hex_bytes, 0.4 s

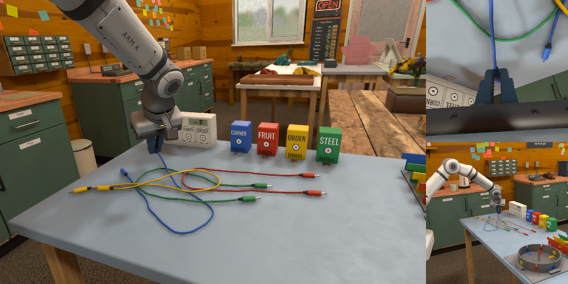R -164 256 618, -27 86 43, -84 1 -54, 9. Camera 312, -2 37 93, 100 4 0

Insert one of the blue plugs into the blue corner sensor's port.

97F5E568A9B47D1AE7FF4
